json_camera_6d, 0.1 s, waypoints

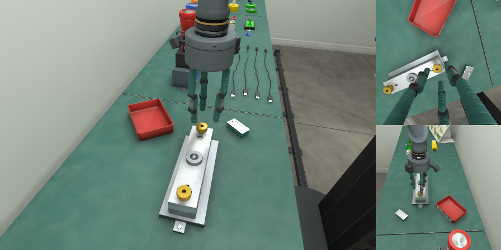R 42 -30 547, -1 75 66, -8 -66 75, 48. Camera 462, 2 -75 -66
{"arm": {"position": [0.042, -0.030, 0.547], "rotation": [-0.997, 0.042, -0.069, -0.080, -0.657, 0.750], "gripper": 0.048}}

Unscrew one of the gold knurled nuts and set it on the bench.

{"arm": {"position": [0.040, -0.020, 0.556], "rotation": [-0.997, 0.042, -0.070, -0.081, -0.657, 0.750], "gripper": 0.042}}
